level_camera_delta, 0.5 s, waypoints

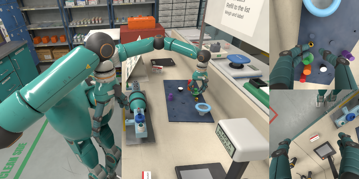R -91 369 408, 0 100 0, 51 0 86, 126, tips 0 -75 146, 12 74 147, -12 74 147. L 366 604 889, -2 100 1, -99 -1 -12, 24, tips 0 21 145, 12 -20 146, -12 -20 147. Base. Camera 694, -2 54 84, 100 5 0

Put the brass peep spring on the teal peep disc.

R500500500 L509509506500497499501t500500500i500500501m500500500 B500500500
